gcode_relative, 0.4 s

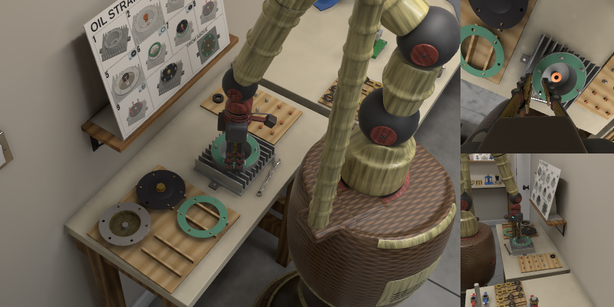R 284 229 75, 1 0 -100, 85 -53 1, 25. Camera -601 755 1329, 56 -32 -77, -47 -88 3

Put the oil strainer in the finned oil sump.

G91 G1 X-0.2 Y2.2 Z14.6 A0.0 B0.0 C0.0 S26.4
